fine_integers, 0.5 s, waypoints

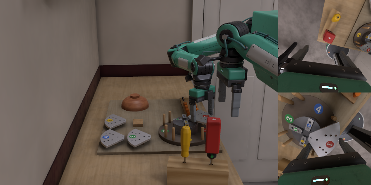R 414 66 95, -3 4 -100, -81 -59 0, 97. L 430 418 277, 0 0 -100, 0 -100 0, 110. Base. Camera 743 1322 635, -5 -95 -32, -100 6 -2
41370,6553,9479,-27726,14164,696,9706,42955,41768,27665,31396,-2,-31,11000,0,0,0

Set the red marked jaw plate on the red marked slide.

41365,6554,9361,-27730,14174,710,11000,42973,41759,27656,31407,1,-20,11000,1,9,3
